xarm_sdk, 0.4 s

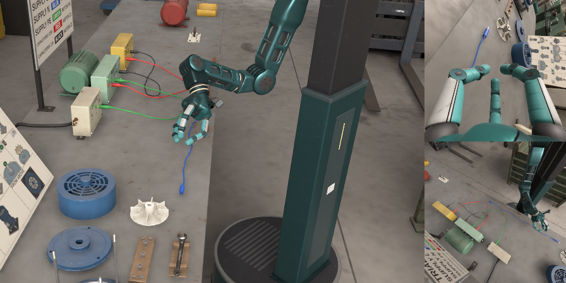R 94 478 89, -30 80 -52, 70 55 45, 24, tips 0 -20 153, 17 10 152, -18 10 153. Base. Camera -839 1387 815, 58 -65 -49, -72 -69 5
arm.set_servo_cartesian([93.7, 478.0, 88.8, 139.3, -46.7, 160.1])
arm.set_gripper_position(135)
arm.move_thumb(0.0, -20.0, 152.6)
arm.move_index(17.0, 9.8, 152.2)
arm.move_middle(-17.8, 10.3, 152.9)
base.move(0.0, 0.0, 0.0)

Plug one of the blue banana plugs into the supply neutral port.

arm.set_servo_cartesian([32.1, 507.2, 65.8, 141.1, -47.1, 167.7])
arm.set_gripper_position(134)
arm.move_thumb(0.0, -20.5, 152.7)
arm.move_index(16.7, 10.2, 152.2)
arm.move_middle(-17.5, 10.2, 153.1)
base.move(0.2, 0.0, 0.0)
